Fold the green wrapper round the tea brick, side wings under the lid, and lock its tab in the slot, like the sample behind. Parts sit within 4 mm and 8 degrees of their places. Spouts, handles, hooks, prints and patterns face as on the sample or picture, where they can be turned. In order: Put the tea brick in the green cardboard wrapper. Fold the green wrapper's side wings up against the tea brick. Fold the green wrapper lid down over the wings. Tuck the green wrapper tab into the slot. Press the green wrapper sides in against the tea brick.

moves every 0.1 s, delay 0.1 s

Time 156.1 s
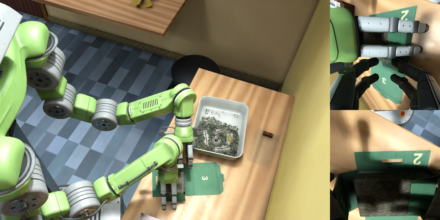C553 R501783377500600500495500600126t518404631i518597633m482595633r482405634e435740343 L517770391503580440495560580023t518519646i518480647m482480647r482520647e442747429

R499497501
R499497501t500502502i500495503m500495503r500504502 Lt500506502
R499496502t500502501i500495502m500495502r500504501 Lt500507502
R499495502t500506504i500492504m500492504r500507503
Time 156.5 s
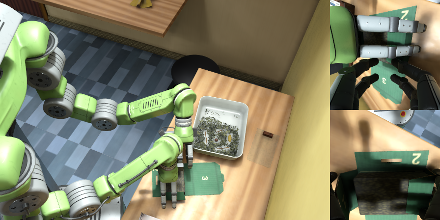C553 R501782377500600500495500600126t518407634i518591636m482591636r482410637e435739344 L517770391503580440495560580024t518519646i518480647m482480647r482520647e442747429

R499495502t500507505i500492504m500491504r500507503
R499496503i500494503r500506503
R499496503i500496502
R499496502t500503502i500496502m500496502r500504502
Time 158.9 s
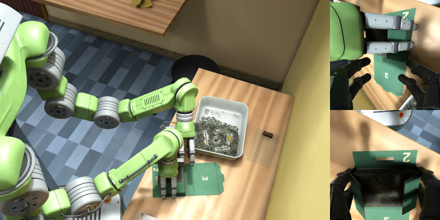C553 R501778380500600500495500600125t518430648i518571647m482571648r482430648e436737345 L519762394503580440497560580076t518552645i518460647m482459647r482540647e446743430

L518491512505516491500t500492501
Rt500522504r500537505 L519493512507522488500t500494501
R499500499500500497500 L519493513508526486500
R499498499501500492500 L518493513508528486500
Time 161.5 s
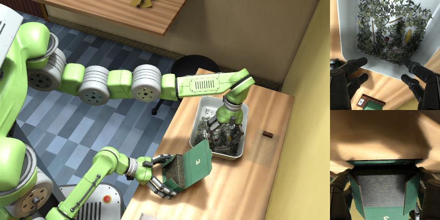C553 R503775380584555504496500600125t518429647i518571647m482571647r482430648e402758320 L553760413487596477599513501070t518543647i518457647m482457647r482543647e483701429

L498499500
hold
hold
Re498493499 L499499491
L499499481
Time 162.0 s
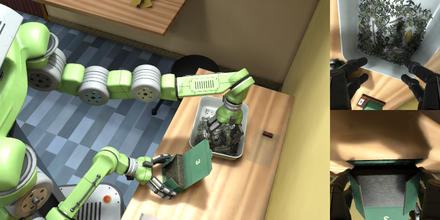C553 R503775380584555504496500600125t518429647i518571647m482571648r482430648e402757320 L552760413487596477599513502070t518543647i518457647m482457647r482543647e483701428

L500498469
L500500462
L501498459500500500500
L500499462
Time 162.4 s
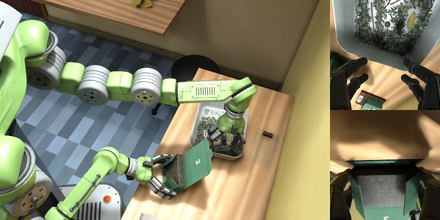C553 R503775380584555504496500600125t518429647i518571647m482571647r482430648e402756320 L553760399487596477599514501070t518543647i518457647m482457647r482543647e484699420

R501500499500500503500 L500499470
R502499500500500507500 L500499480
R504499500499500513500 L499499491
R506499501499500518500 L497498497
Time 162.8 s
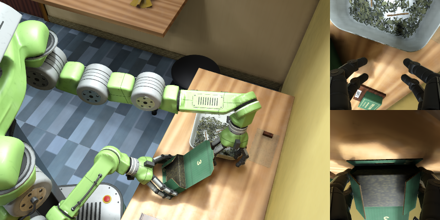C553 R504775379579561503496500600125t518430647i518570647m482570648r482430648e404755324 L553760388487596477599514501070t518543647i518457647m482457647r482543647e485696416

R507499501499500520500 L495498500
R507500501499500520500 L494497501
R507500500499500520500 L492496501
R507501500499500520500 L491495500
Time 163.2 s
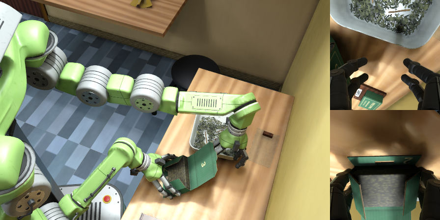C553 R506775380559581503495500600125t518429647i518570647m482570648r482430647e415752334 L552759388487596477599513502070t518543647i518457647m482457647r482543647e483700416

R507501501499500520500 L491495500
R507502501499500520500 L491495500
R507503501499500520500 L491495500
R506503500499500520500 L491495500
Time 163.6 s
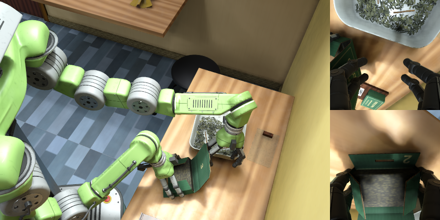C553 R509776380532595502495500600125t518429647i518570647m482570648r482430647e430745342 L549757388488596477599513502070t518543647i518457647m482457647r482543647e480703416

R506504500499500519500 L491496500
R505504500499500518500 L492496500
R503503500500500514500 L493496500
R502502500500500508500 L494496500m500499500
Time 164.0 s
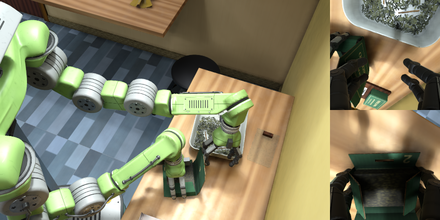C553 R511778380505600500495500600125t518429647i518571647m482571648r482429647e442737347 L546756388487596477599513502070t518543647i518457647m482457647r482543647e478705416

R500501500500500504500 L495497500
R499500500500500501500
hold
Lm500498499
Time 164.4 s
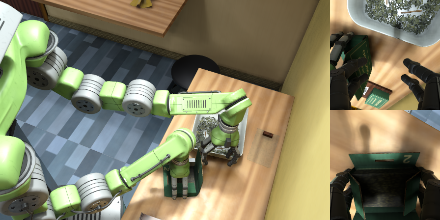C553 R511778380500600500495500600125t518429647i518571647m482571647r482429647e444735347 L545755388487596477599513502070t518543647i518457647m482457647r482543647e477705416

R499500500500500498500t500517504i500473505m500472505r500528505 L498499499
R498500500500500492500t500506502i500491503m500491503r500509503 L493498497502500500500
R497499500501500485500t500499500i500501500m500501500r500499500 L486497494504500501500
R496498499501500481500t500499500i500501500m500501500r500499500 L481497491506500501500m500499500
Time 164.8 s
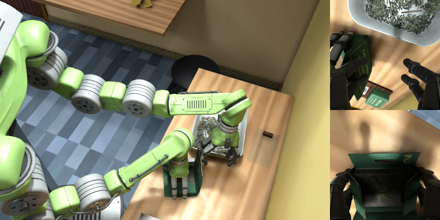C553 R511778380507600500495500600126t518428647i518571647m482571647r482428647e439739346 L544755387487597479599514502070t518543647i518457647m482456646r482543647e476706415

R497498499501500480500t500499501i500501500m500501500r500499500 L479499490507500501500
R497498500501500480500t500499500i500501499m500501499r500499499 L478502490507500502500
R497498500501500479500t500495497i500504497m500505497r500495497 L478504491507500502500m500500501
R496498500501500479500t500495497i500506497m500506497r500495497 L478505491506501502500
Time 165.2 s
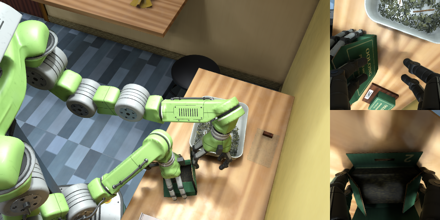C553 R511777380538593502495500600126t518424646i518575645m482574646r482425646e427748341 L534755383485598489599516503070t518543647i518457647m482456646r482543647e470707410

R495498500501500479500t500495497i500506497 L478507491506501501500
R495498500501500479500i500504498m500502499 L480509491506500501500m500501500
R496498500501501480500t500499499 L483510493505500502500
R497499500501500482500t500501500 L486511495503500502500
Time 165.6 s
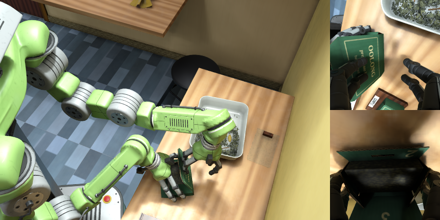C553 R510776380560580503495500600126t518418643i518582642m482579644r482421644e414754333 L527758380484599496599516504069t518543647i518458647m482458647r482543647e465709407

R497500500501500485500i500499501 L488513497502500502500i500498500
R498500500501500488500t500503501 L490512498i500497500
R498501500500500491500t500508504i500491504m500492504r500507503 L492510498500500502500i500496500m500496501
R498501500500500495500t500514506i500480508m500481507r500517506 L495506499500500501500i500495500m500495501
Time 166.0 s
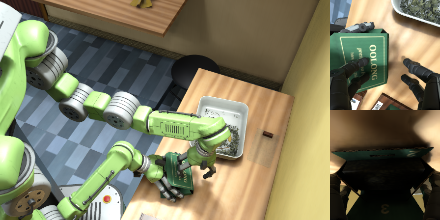C553 R509775380575566504495500600126t518418641i518585641m482580643r482421643e408757328 L523762379481598499598519504067t518543647i518460646m482460646r482543647e463711407

R499502500t500511505i500484506m500486505r500513505
Rt501509504i500488504m500490503r500510503 Lm500495501
Rt501509504i500492503m500492502r500509503 Li500497500m500495500
Rt501511504i500490504m500490503r500511503 Lm500494500
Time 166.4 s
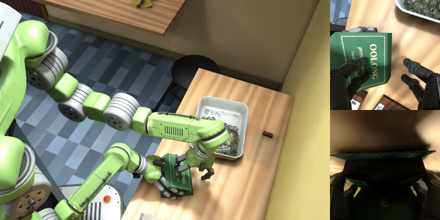C553 R509775380577564503495500600126t518426646i518571646m482568648r482433648e407757327 L522763378480598499598520504071t518543647i518456646m482459647r482543647e463711407

Rt500508503i500494503m500495502r500505502
Rt500505502i500496502m500499501r500499500 Li500499501
Rt500503501i500498501m500501499r500496499
Ri500498501m500502499r500496499
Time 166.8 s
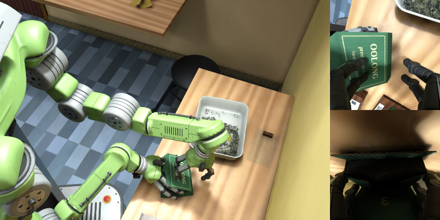C553 R509775380577564503495500600126t518426646i518574646m482568649r482435649e407757327 L522763378480598499598520504072t518543647i518455647m482456647r482543647e463711407

Rt501502501i500499501 Li500500501
Rt500501500i500499500m500500501r500501500 Li500501500
Rt500500501i500499501r500502501
Rt500499500i500500501m500500501r500501500 Lm500498500
Rt500499500i500501500m500501499r500499500
Rt500499499i500501499m500503498r500497499 Lm500498500
Rt500495497i500504497m500507496r500493497 Li500501500m500499500
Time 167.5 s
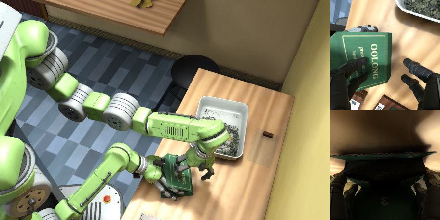C553 R509775380577564504495500600126t517423646i518577645m482569648r482433649e407757327 L522763378480598499598520505071t518543647i518456647m482456647r482543647e463711407

Rt501488493i500511493m500517491r500485493
Rt501485489i500516489m500520488r500480489
Rt501485488i500516489m500519488r500479487 Lm500501500
Rt500492492i500510493r500485490
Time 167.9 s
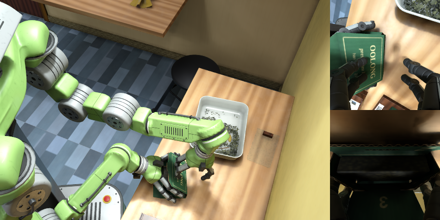C553 R509775380577564503495500600126t518410636i518589637m482587639r482416641e407757327 L522763378480598499598520504070t518543647i518457647m482455647r482543647e463711407

L499500500
Rt500500499 Lm500501500
Rt500500501
Li500499499
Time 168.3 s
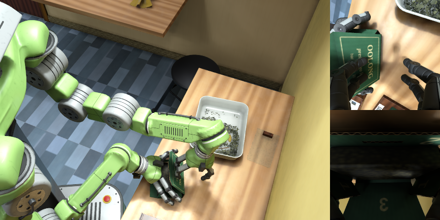C553 R509775380577564503495500600126t518404631i518596633m482595633r482405633e407757327 L522763378480598499598520504070t518543647i518458647m482456647r482543647e463712407

hold
Rt500501501
R496499500 L498500501i500499500
R491499500 L497502501
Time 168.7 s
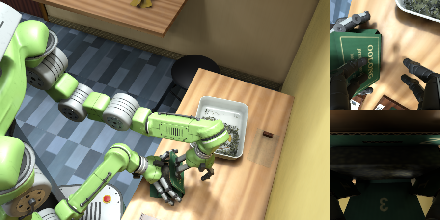C553 R509775380577564503495500600126t518404632i518596633m482596633r482405633e407757327 L522763378480598499598520504070t518543647i518458646m482457647r482543647e463712407

R483499499 L495506500500500502500
R477498499 L493510500500500504500
R473496498 L491516500499500506500i500499501
R473495497e490493483 L491519500499500506500i500498501
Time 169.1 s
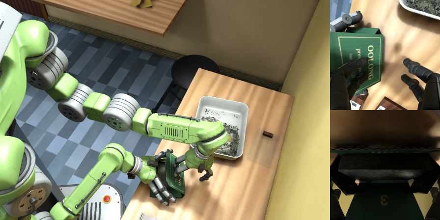C553 R502775379577564503495500600126t518405632i518596633m482596633r482405633e403756321 L520766378476597499597524504069t518543647i518459646m482458646r482543647e464713407

R475495497500499503500e492492485 L494517500
R477496497500497506500 L498511500500499499500i500496501
R480495498500498507500 L498508500501499494500
R482493498499499507500 L496506500501500490500
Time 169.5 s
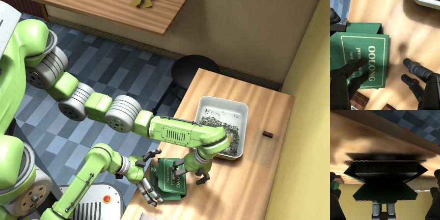C553 R491773378573568505493500600126t518405632i518596633m482596633r482405633e400753316 L519772378473596498596527505071t518543647i518457647m482457647r482543647e463716407

R486492499499500506500 L495504500500500490500
R489493500500500505500 L496504501500500492500
R493496500500500504500 L497505501
R497497500499500503500
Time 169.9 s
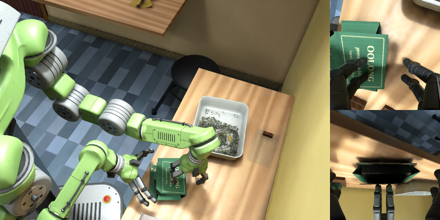C553 R486770377567574506493499600126t518405632i518596633m482596633r482405633e401751316 L518772378484599499599516504071t518543647i518456646m482457647r482543647e457721407

R499499500499501502500
Li500500501
hold
R499499500
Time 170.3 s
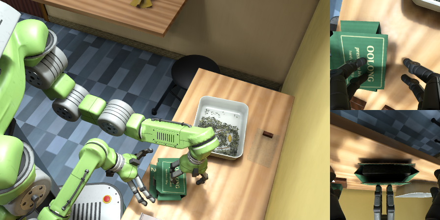C553 R485770377566575504493500600126t518405632i518596633m482596633r482405633e401751317 L518772378484599499599516504071t518543647i518456646m482457646r482543647e458721407

hold
Li500501501
R501501501500500499500t500495495i500506496m500506496r500494496 L498505501500500499500
R503504502500501497500t500494495i500507496m500507496r500493496 L498505501500500501500
R507508503500502495500r500494496 L499504501500500503500
R512513504500502492500 L500504501500500504500
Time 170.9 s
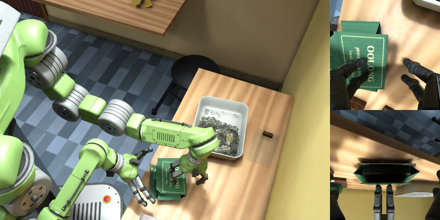C553 R486771378568573504494500600126t518400628i518602629m482602629r482399629e401752317 L518772378482598500598518504071t518543647i518457646m482457646r482543647e459719407

R517515504500502491500 L500503501500500504500i500501501
R519515503500502490500 L499502501500500503500
R518511502501502492500 L499501501499500502500
R515508502501501494500 Li500502501
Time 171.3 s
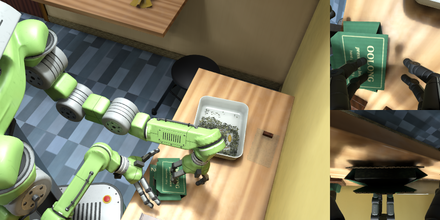C553 R494777379577564501498501600126t518399627i518603629m482603629r482398629e402755318 L518773378475597500597525504071t518543647i518456647m482457647r482543647e462717407

R511504501
R506502501
Li500502500
hold
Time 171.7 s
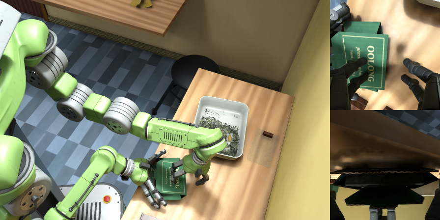C553 R498779379579562501498500600126t518399627i518603629m482603629r482398629e402756319 L518773378475597499597525504071t518543647i518457647m482457647r482543647e462717407

R500500500
hold
hold
R499499501t500506505i500493504m500493504r500507504 L500501501500500501500i500502500
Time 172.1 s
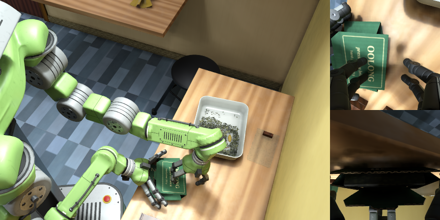C553 R499779379579562501498500600126t518399627i518603629m482603629r482398629e402756319 L518773378475597499597525504071t518543647i518457647m482457647r482543647e462717407

R498498501t500511509i500487508m500487508r500513508 L500500501500500504500
R498498500t500511509i500492505m500488507r500512508 L501500501500500505500i500502499
R498498500i500505496m500496501r500505503 L501499501500500504500
R498497500t500501500i500508495m500497501r500503502
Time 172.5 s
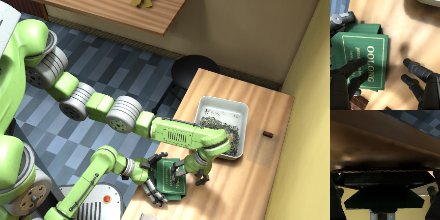C553 R498778379579562501498500600126t518410636i518596633m482590636r482411637e402756319 L519773378468595499595532505070t518543647i518458646m482457647r482543647e466714406

R497496500t500504502i500494503m500492504r500507503 Li500501500
R496496500t500512506i500478512m500479510r500520509 Li500499500
R496496500t500521509i500467516m500467512r500532511
R496496500t500520507i500469512m500468509r500531509
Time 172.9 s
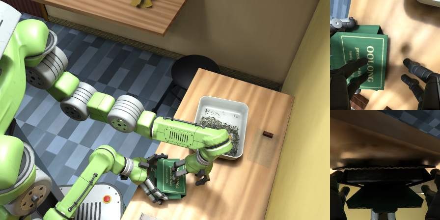C553 R497777379579562502498500600126t518421642i518582641m482573644r482426644e402756318 L519773378468595499595532505069t518543647i518458646m482457646r482543647e466713406

R497496500t500518507i500476508m500476507r500525507
R498496500t500506504i500495503m500487506r500513506 Li500498501
R498496500t500501502i500501500m500500502r500501502
Ri500500501r500495500 Li500497501
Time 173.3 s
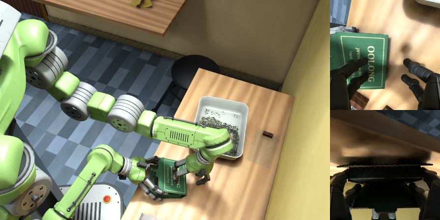C553 R496776378579562501498500600126t518429646i518573645m482561649r482438649e402755318 L519772378468595499595532504069t518543647i518459646m482458646r482543647e467713406

Rt500507502i500495504m500499500r500500499 Li500497501
Ri500496503m500498499r500500499 Li500497501m500499501
Rt500506501m500500499r500499499 Li500496501
Rt500504501i500497502m500502499r500497499
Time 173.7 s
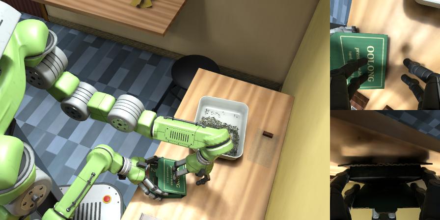C553 R496776378579562501498500600126t518429647i518574646m482562648r482437648e402755318 L519772378468595499595532504069t518543647i518458647m482457647r482543647e467712406

Ri500497501m500503499r500496499
Rt500503500i500500499r500497499
Ri500500499m500501500 Li500496501
Rr500499500
Rm500499500
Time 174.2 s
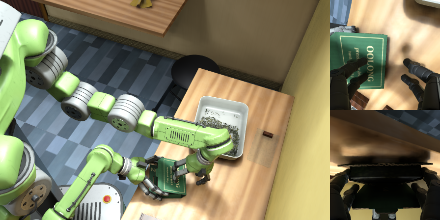C553 R496776378579562501498500600126t519430646i518576645m482564648r482436648e402755318 L519772378468595499594532504070t518543647i518457647m482456647r482543647e467712406

Ri500499500r501500500
Rt500503500r500501500 Li500496500m500501500
hold
hold
hold
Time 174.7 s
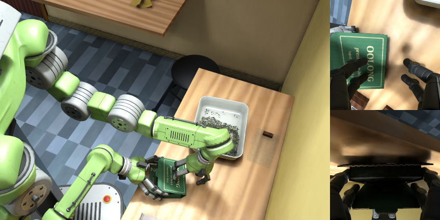C553 R496775378579561501498500600126t519430645i518575645m482562648r482437648e402755318 L519772378468595499594532504070t518543647i518458646m482457647r482543647e467712406

Lm500501500
hold
Li500495501
hold
Rm500504500r500496500
Rt500503500m500512496r500488496
Rm500513496r500487496
Ri500499499m500513495r500487495
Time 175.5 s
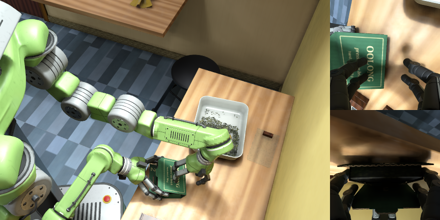C553 R496775378579561501498500600126t519430645i518576644m482571646r482429646e402755318 L519772378468595499594532504071t518543647i518457647m482457647r482543647e467712406

Rm500513494r500487494
Rt500502500m500513494r500491496
Rt500503500m500508496r500497499 Li500497500
Rm500501501r500500501 Li500499500
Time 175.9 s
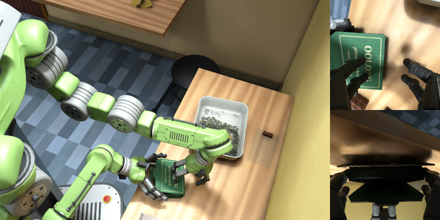C553 R496775378579561501498500600126t519431644i518576643m482585640r482417641e402755318 L519773378468595499595532504074t518543647i518453647m482457647r482543647e466713406

Li500501500
hold
Li500502500
Li500503499
Li500504499
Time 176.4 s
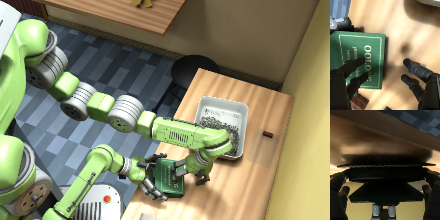C553 R496775378579562501498500600126t519431644i518576643m482584642r482418642e402755318 L519773378468595499595532504074t518543647i518453647m482457647r482543647e466713406

R500499500 L499500500500500500500
R502499501 L499499500500500501500i500502500
R506499501499500500500 L500499501500500502500
R510499502 L500498501500500503500m500499500
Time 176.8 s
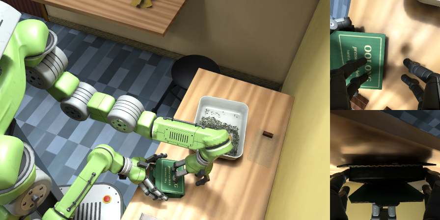C553 R497775379579562501498500600126t519431644i518576643m482584642r482418642e402756319 L519773378467594499594533504070t518543647i518457646m482458647r482543647e467713406

R513499502499499500500 L500498501500500504500
R514499502 L500499500500500504500
R514499501498499499500 L500499500500500503500
R513499501 L499499501500500502500
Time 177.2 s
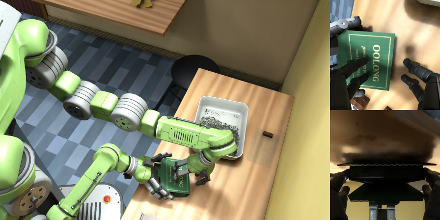C553 R503775379579562501497501600126t519431644i518576643m482584642r482418642e404756323 L519772378462592499592538505070t518543647i518457646m482458647r482543647e471709405

R511499502499499500500 L499499501500500499500
R509499502 L498500500500500495500m500499500
R508498501 L496501500500500492500
R506498500 L495502501500500489500m500498500
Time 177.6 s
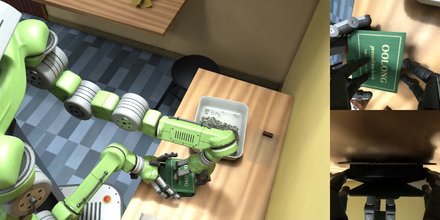C553 R508775380579562501496503600126t519431644i518576643m482584642r482418642e406757326 L519772378465594499593535505070t518543647i518457646m482457646r482543647e468712406

R505499501 L495502501500500489500
R504499501m500504498r500496498 L496501500500500490500
Rt500502500i500499500 L497501500500500492500t500499500m500501500
Rm500504498 L498501500500500494500i500499500m500501500
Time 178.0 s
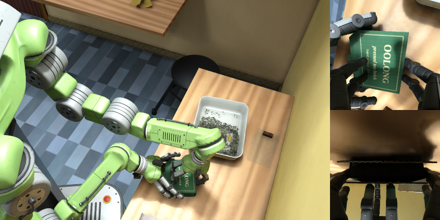C553 R510775380579562501496503600126t519431644i518576643m482586641r482416642e407757327 L518773378479598499598521505071t518544647i518457646m482456646r482543647e459720407

R500499500m500503498r500497499 L498500500500500496500t500498499
Rm500503498
Rt500503500i500499499r500497499
Lt500498500i500499501
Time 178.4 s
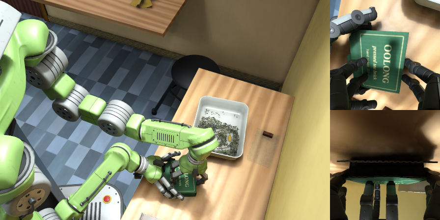C553 R510775380579562501496503600126t519432644i518577642m482589639r482412640e407757327 L518773378484599499599516505071t518544646i518457646m482456646r482543647e457721407

Lm500501500
Rt500501500 Lt500498500
Rt500499500i500500501r500501500 L498500500500500499500
Ri500501501r500500499
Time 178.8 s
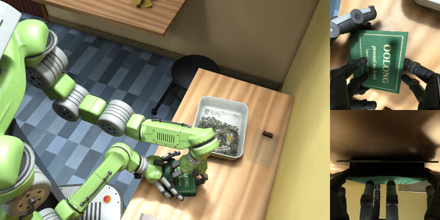C553 R510775380579562501496503600126t520432643i518577641m482590638r482410639e407757327 L518773378484599499599516505070t518543646i518457647m482457646r482543647e457722408

R499500501t500498501i500502501m500502499r500498499 L498500501500500498500
R497500500t500498501i500502500m500503498r500497498 L499500501
R494500500t500496501i500502500m500503498
R489500500t499490497i500508497m500504496r500500499 Lt500498501
